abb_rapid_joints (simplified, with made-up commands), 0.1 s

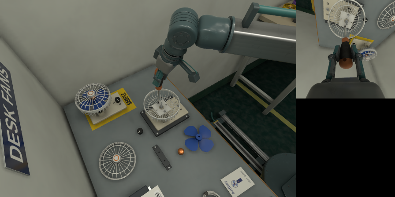R joints -48 95 198 198 -6 -81 29, 678 656 1052, 24 11 -96, -34 94 2, 32. Torso joints 708. Base. Camera 340 892 1518, 51 -27 -82, -52 -85 -4
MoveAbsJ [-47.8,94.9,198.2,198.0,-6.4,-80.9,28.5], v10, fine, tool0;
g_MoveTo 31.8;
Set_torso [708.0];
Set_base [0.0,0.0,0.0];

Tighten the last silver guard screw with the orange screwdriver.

MoveAbsJ [-49.8,94.5,213.4,213.2,-14.0,-88.0,66.4], v800, fine, tool0;
g_MoveTo 0.0;
Set_base [0.2,0.0,0.0];
